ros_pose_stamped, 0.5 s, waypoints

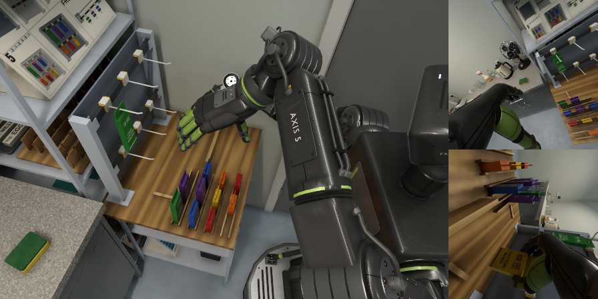R 536 -489 157, 74 -18 -64, 24 97 0, 47, tips 15 15 124, 21 76 126, 4 77 125, -12 71 122, -28 73 109. L 422 -67 583, 0 0 -100, -100 0 0, 96, tips 15 12 123, 21 -106 124, 4 -106 125, -13 -107 122, -28 -104 102. Base. Camera 418 304 1044, -2 -59 -80, -100 -2 4
right_pose: {position: {x: 0.5357, y: -0.4891, z: 0.1575}, orientation: {x: 0.108, y: 0.900, z: -0.052, w: 0.419}}
right_gripper: {position: 0.0472}
right_thumb: {thumb_x: 0.0150, thumb_y: 0.0146, thumb_z: 0.1244}
right_index: {index_x: 0.0213, index_y: 0.0764, index_z: 0.1256}
right_middle: {middle_x: 0.0038, middle_y: 0.0772, middle_z: 0.1253}
right_ring: {ring_x: -0.0125, ring_y: 0.0706, ring_z: 0.1219}
right_little: {little_x: -0.0276, little_y: 0.0727, little_z: 0.1089}
left_pose: {position: {x: 0.4222, y: -0.0670, z: 0.5826}, orientation: {x: -0.707, y: 0.707, z: 0.001, w: 0.000}}
left_gripper: {position: 0.0960}
left_thumb: {thumb_x: 0.0150, thumb_y: 0.0120, thumb_z: 0.1231}
left_index: {index_x: 0.0211, index_y: -0.1057, index_z: 0.1242}
left_middle: {middle_x: 0.0040, middle_y: -0.1062, middle_z: 0.1253}
left_ring: {ring_x: -0.0125, ring_y: -0.1069, ring_z: 0.1215}
left_little: {little_x: -0.0281, little_y: -0.1044, little_z: 0.1022}
base: {forward: 0.0000, left: 0.0000, turn_left: 0.000}

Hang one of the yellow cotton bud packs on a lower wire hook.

right_pose: {position: {x: 0.5561, y: -0.5061, z: 0.1509}, orientation: {x: 0.109, y: 0.900, z: -0.055, w: 0.419}}
right_gripper: {position: 0.0318}
right_thumb: {thumb_x: 0.0158, thumb_y: 0.0259, thumb_z: 0.1232}
right_index: {index_x: 0.0211, index_y: 0.0685, index_z: 0.1246}
right_middle: {middle_x: 0.0038, middle_y: 0.0734, middle_z: 0.1244}
right_little: {little_x: -0.0275, little_y: 0.0725, little_z: 0.1089}
left_pose: {position: {x: 0.4222, y: -0.0665, z: 0.5826}, orientation: {x: -0.707, y: 0.707, z: 0.001, w: 0.000}}
